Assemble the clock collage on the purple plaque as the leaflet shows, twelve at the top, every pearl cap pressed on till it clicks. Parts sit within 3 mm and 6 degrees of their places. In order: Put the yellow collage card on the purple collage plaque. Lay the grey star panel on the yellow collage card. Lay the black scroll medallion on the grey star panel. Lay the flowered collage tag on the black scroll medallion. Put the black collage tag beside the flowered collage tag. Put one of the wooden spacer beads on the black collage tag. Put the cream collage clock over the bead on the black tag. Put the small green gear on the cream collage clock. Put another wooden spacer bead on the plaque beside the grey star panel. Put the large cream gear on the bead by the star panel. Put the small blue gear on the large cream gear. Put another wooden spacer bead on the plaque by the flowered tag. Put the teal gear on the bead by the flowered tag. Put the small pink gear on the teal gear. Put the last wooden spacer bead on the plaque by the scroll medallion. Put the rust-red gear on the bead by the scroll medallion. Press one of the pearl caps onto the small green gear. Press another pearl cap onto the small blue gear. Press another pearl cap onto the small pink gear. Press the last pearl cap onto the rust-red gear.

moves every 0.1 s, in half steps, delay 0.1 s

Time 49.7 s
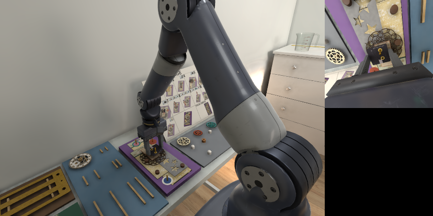C528 R479631398500600500423500436056e508503360

hold
R501502498
hold
hold
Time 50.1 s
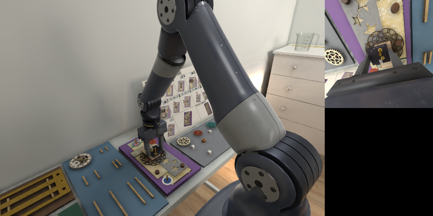C528 R479632398500600500423500436056e507504361

hold
R503498499500500500510
R503498499500500500509
hold
hold
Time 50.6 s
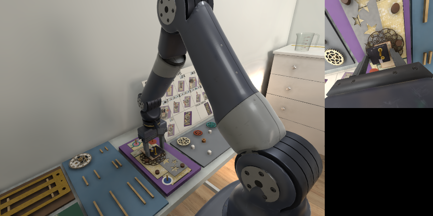C528 R479632398500600500423500436065e507504361

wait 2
R500490500
R500476500
R506456501
R519440504
